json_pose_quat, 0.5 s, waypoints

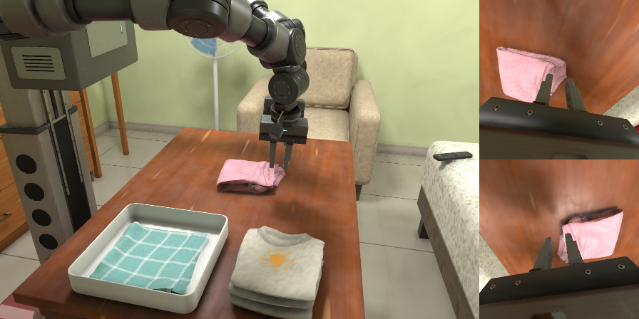R 588 -112 94, -7 12 -99, -100 -4 6, 24. L 584 37 93, -8 -12 -99, 100 3 -8, 24. Camera 603 -952 510, -12 89 -44, 99 13 0
{"right": {"position": [0.588, -0.112, 0.094], "rotation": [0.019, -0.718, 0.693, 0.067], "gripper": 0.024}, "left": {"position": [0.584, 0.037, 0.093], "rotation": [0.013, 0.693, 0.718, -0.069], "gripper": 0.024}}

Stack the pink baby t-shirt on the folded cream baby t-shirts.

{"right": {"position": [0.522, -0.079, 0.099], "rotation": [0.031, -0.713, 0.700, 0.020], "gripper": 0.030}, "left": {"position": [0.563, 0.073, 0.103], "rotation": [0.030, 0.703, 0.709, -0.054]}}
